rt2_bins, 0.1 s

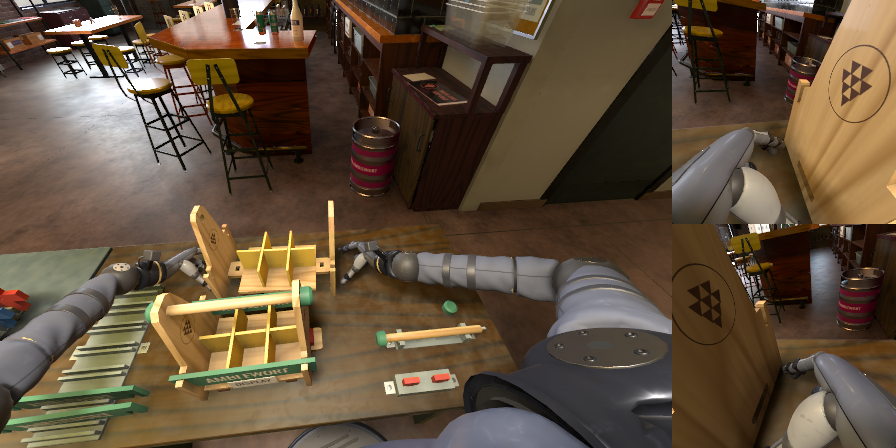R 530 -214 25, 22 67 -71, 93 -36 -4, 96, tips 15 -12 123, 24 105 125, 7 106 126, -10 41 66, -21 39 59. L 650 149 29, -22 -67 -71, -96 29 3, 96, tips 15 12 123, 24 -105 124, 6 -106 125, -10 -41 66, -22 -39 59. Base. Camera 125 -30 658, 65 -26 -72, -37 -93 0

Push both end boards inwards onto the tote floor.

0 128 128 128 128 128 128 0 128 128 128 128 128 128 128 128 128 128 128 128 128 128 128 128 128 128 128 128 129 0 128 128 128 128 128 128 128 128 128 128 128 128 128 128 128 128 128 128
